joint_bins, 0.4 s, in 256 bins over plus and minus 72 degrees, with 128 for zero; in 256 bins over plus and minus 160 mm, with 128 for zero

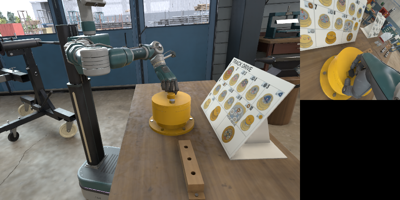R joints 92 45 -93 113 55 -101 108, 541 -171 128, -1 -1 -100, 72 -69 0, 17, tips 19 24 107, 18 68 108, 6 44 68, -9 40 60, -22 39 54. Torso joints 630. Base. Camera 687 -963 453, -27 87 -40, 96 27 -6

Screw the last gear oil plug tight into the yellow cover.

128 136 128 133 124 144 106 46 128 129 127 128 127 128 128 128 133 128 128 131 128 128 129 128 128 128 128
